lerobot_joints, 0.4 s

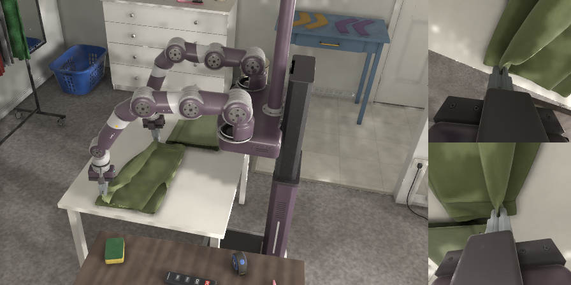R joints -8 85 -13 87 2 28 -87, 484 -129 53, -12 0 -99, 99 5 -12, 4. L joints 12 85 -6 66 0 32 -88, 566 296 67, 4 1 -100, -97 -25 -5, 4. Torso joints 843. Base. Camera -110 1465 1264, 16 -79 -59, -98 -22 3
{"right_j1.pos": -7.6, "right_j2.pos": 85.2, "right_j3.pos": -13.4, "right_j4.pos": 86.9, "right_j5.pos": 1.8, "right_j6.pos": 27.7, "right_j7.pos": -86.8, "right_grip.pos": 5, "left_j1.pos": 11.9, "left_j2.pos": 85.2, "left_j3.pos": -5.9, "left_j4.pos": 65.8, "left_j5.pos": 0.2, "left_j6.pos": 32.1, "left_j7.pos": -87.6, "left_grip.pos": 5, "t1.pos": 842.9, "forward.pos": 0.0, "left.pos": 0.0, "turn_left.pos": 0.0}

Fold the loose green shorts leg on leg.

{"right_j1.pos": -7.9, "right_j2.pos": 79.8, "right_j3.pos": -12.6, "right_j4.pos": 92.8, "right_j5.pos": 1.1, "right_j6.pos": 28.4, "right_j7.pos": -85.7, "right_grip.pos": 2, "left_j1.pos": 12.4, "left_j2.pos": 74.7, "left_j3.pos": -3.5, "left_j4.pos": 77.6, "left_j5.pos": 0.2, "left_j6.pos": 30.3, "left_j7.pos": -90.2, "left_grip.pos": 0, "t1.pos": 842.9, "forward.pos": 0.2, "left.pos": 0.0, "turn_left.pos": 0.0}
